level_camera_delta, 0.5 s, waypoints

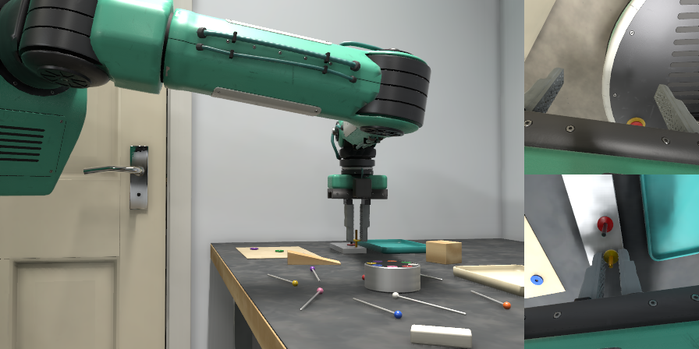R 189 93 1077, -1 100 0, 99 1 11, 17. L -607 574 982, 6 100 7, 60 2 -80, 110. Camera 979, 0 -3 100, 100 0 0

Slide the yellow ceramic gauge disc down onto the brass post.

R500512501500500500494 L500500500500500500500
